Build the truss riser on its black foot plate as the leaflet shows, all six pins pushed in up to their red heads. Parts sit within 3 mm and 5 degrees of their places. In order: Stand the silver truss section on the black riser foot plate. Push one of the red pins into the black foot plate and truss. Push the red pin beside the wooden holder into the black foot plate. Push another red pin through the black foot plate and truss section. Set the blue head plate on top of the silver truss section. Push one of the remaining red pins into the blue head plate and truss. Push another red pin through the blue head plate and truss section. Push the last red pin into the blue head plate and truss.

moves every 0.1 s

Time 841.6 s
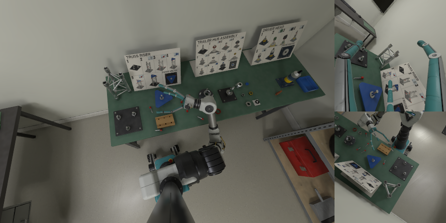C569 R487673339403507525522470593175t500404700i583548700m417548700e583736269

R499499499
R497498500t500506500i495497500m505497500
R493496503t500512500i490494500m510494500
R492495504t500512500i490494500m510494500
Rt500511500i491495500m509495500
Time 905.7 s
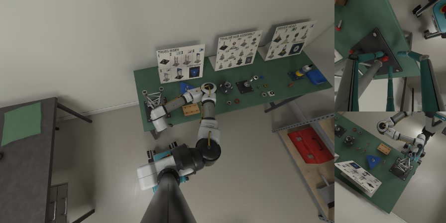C569 R480750325491592538426519435049t500469700i527515700m474515699e560675346

R508493495500499499500t500510500m509495500
R521488500500496499500t500505500i495497500m504498500
R534483509499494498500t500505500i495497500m504498500
R550480525499491497500t500503499i495497498m503498499e581465478
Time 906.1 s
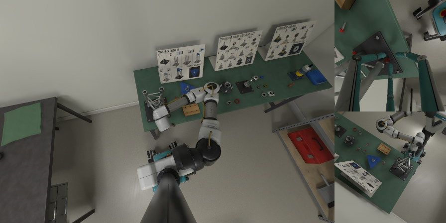C569 R486748326491592537428520433034t500477700i521512700m480512699e567672345

R561479538499490496500t500510497i489493496m511493496e599459464
R568480548499489495500t500501500i498499500m501499500e604460449
R570482551500489494500t500505499i493496499m506497499e598465440
R570485553500489493500t500495502i505503502m495503502
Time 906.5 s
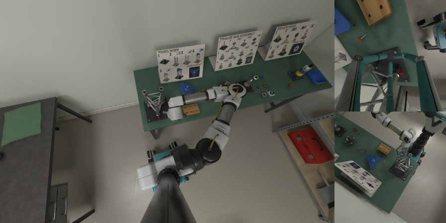C569 R505742339491593535438522425020t500483698i514508698m486508698e597660332

R570488553501489492500
R570491554501489490500
R571494555502489490500m498501501
R571496555501489489500
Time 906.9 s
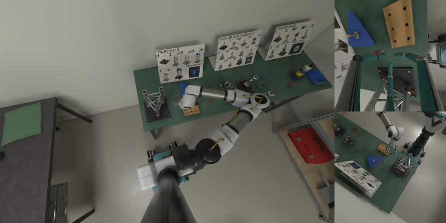C569 R527739356496594535449528418028t500479700i518510699m482510699e616655314

R572498555499489490500
R572498555497488490500
R572499555495488491500
R571499556492488493500
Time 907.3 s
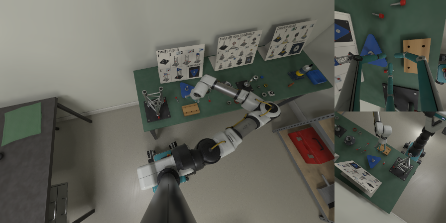C569 R551739374501595532463530412028t500479700i518510699m482511700e623654303

R571500556489488495500
R570500556486488497500e492499514
R569501555484488498500e485499524
R564503552483489499500e478499533
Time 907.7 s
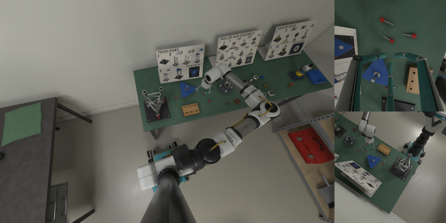C569 R573740391502598518476518404028t500479700i518510699m482511700e621654305

R559506548484490500500e471504541
R550511540485491501500
R541514533488492501500
R530517523491494501500
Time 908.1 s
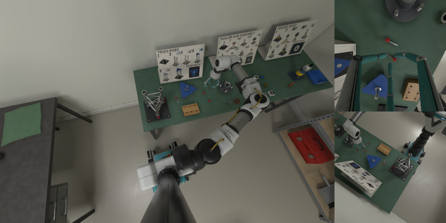C569 R591743403500600499486499401028t500479700i518510699m482511700e612655317

R521518516494496500500
R512515509
R505511504
R502506500
